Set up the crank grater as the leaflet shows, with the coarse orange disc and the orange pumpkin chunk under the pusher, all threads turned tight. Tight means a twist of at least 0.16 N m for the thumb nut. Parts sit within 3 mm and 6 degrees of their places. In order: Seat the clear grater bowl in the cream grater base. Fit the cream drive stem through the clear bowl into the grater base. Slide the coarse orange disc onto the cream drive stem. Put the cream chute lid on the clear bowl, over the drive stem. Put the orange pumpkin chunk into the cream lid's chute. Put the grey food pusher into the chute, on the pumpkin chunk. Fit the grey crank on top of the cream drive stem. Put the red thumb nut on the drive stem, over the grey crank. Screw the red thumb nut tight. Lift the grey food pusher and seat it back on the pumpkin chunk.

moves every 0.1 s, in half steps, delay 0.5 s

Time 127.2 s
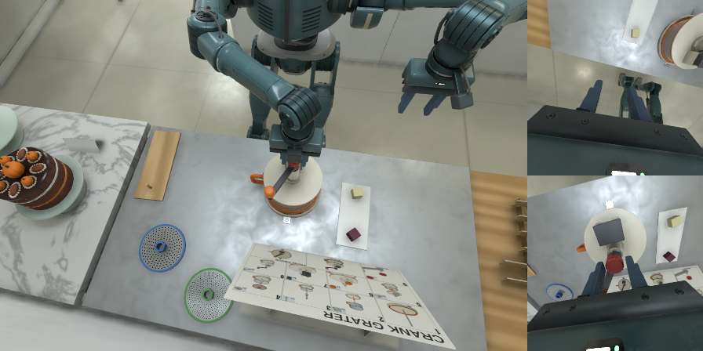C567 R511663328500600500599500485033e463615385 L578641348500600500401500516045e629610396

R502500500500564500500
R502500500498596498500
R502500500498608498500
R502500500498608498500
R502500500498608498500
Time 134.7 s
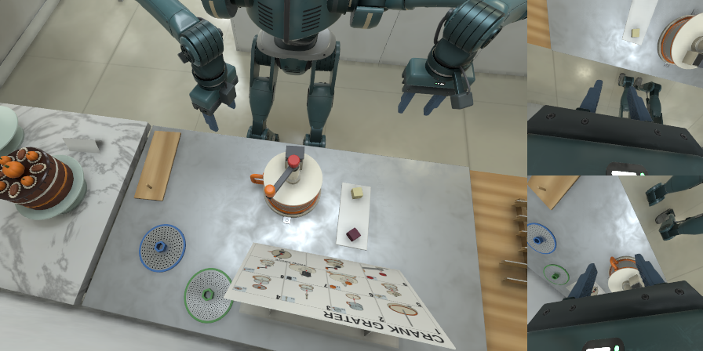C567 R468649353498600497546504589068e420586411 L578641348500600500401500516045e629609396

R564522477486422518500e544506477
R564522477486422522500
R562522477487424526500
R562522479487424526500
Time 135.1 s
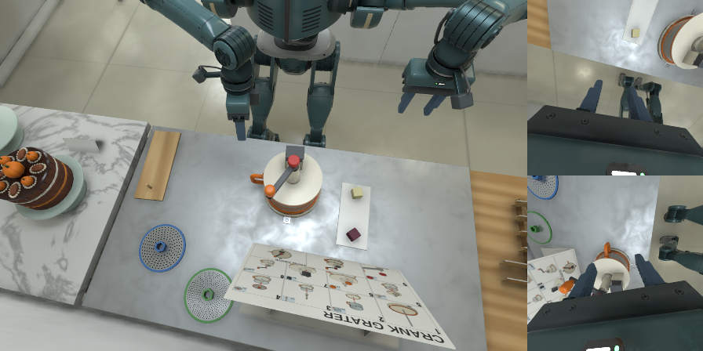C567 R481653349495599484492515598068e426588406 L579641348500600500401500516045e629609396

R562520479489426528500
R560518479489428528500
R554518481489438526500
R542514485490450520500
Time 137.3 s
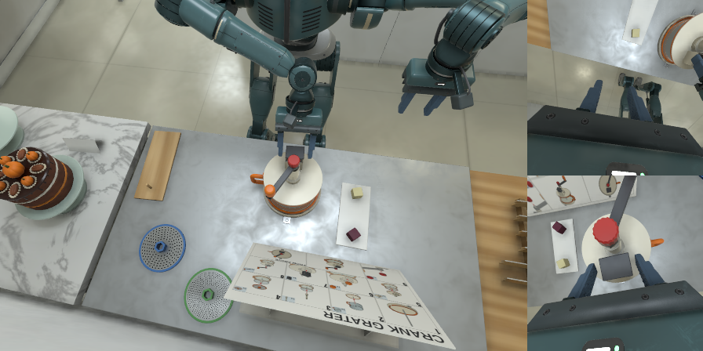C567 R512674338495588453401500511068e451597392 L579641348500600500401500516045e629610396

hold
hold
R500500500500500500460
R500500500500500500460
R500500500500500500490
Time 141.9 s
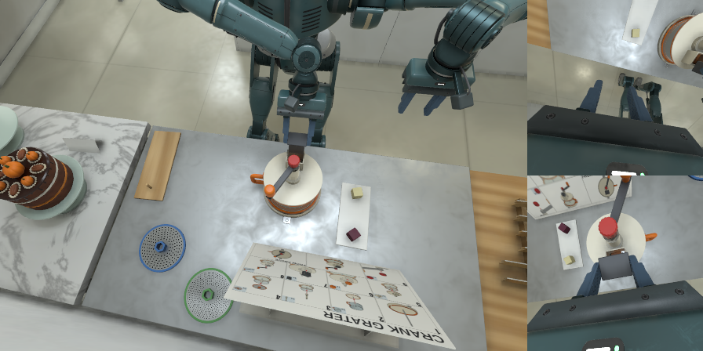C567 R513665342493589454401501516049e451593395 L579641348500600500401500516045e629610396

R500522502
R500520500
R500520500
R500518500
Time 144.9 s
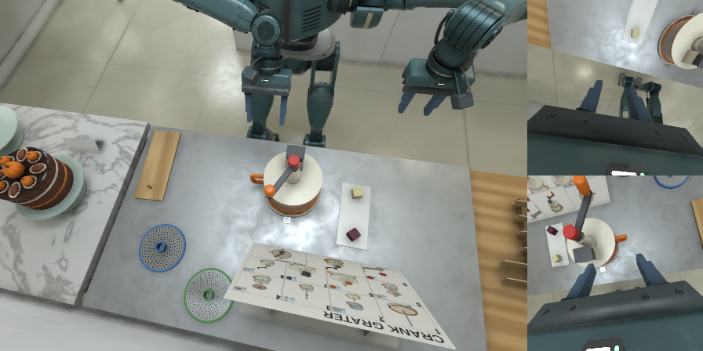C567 R491654354493588454401501516072e428585407 L579641348500600500401500516045e630609396

hold
hold
hold
hold
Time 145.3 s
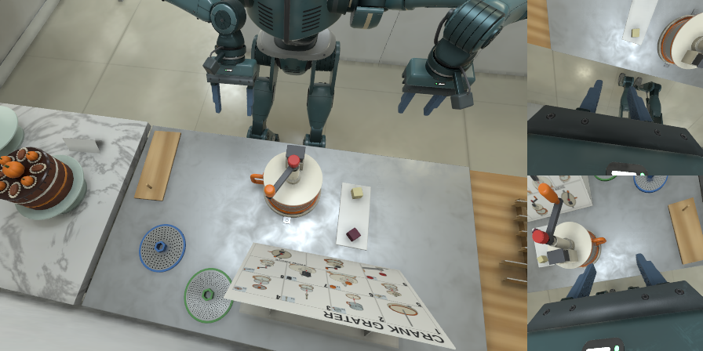C567 R471652360494588454401501516072e410587419 L578641348500600500401500516045e629609396

hold
hold
hold
hold
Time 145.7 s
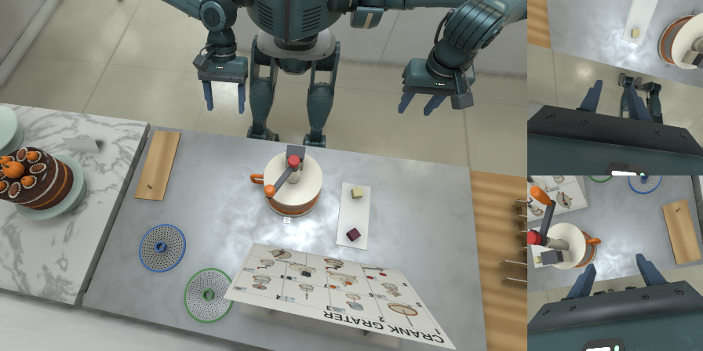C567 R468651361493589454401501516072e407588422 L579641348500600500401500516045e630609396

hold
hold
hold
hold
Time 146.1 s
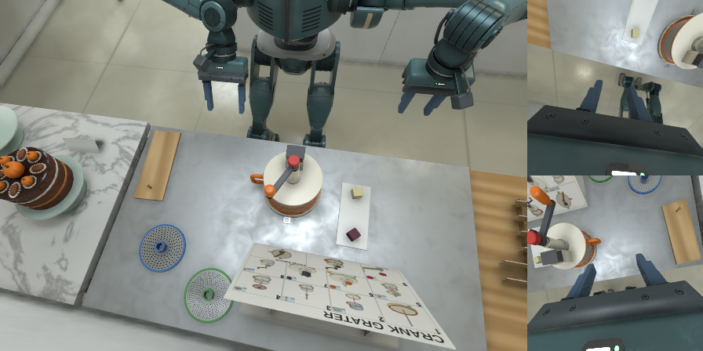C567 R468651361493589454401501516072e407587422 L579641348500600500401500516045e630609396

hold
hold
hold
hold
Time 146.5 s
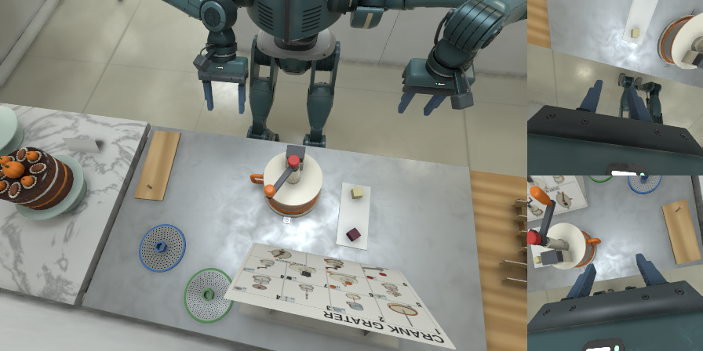C567 R468651361493589454401501516072e407587422 L579641348500600500401500516045e630609396

done
